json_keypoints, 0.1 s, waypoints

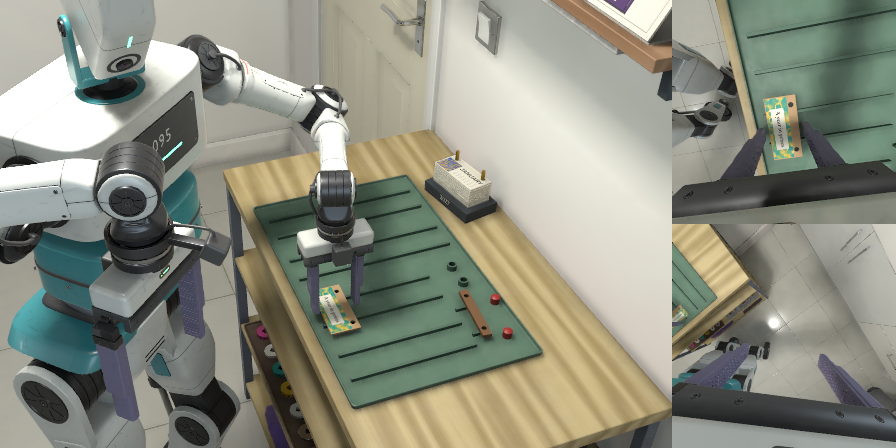R 372 -347 405, 0 0 -100, 0 -100 0, 128. L 344 200 35, 0 0 -100, 72 69 0, 68. Base. Camera 837 -898 1149, -32 72 -61, 91 41 0
{"right": {"points": [371.6, -347.2, 525.4, 371.7, -273.2, 405.4, 371.6, -421.2, 405.4]}, "left": {"points": [343.7, 199.5, 155.5, 375.6, 230.2, 35.6, 312.1, 169.2, 35.4]}, "base": [0.0, 0.0, 0.000]}

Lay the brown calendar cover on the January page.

{"right": {"points": [371.8, -347.4, 525.8, 371.8, -273.4, 405.8, 371.8, -421.4, 405.8]}, "left": {"points": [343.7, 200.0, 144.3, 375.1, 230.3, 24.2, 311.7, 169.2, 24.5]}, "base": [0.0, -0.3, 0.000]}
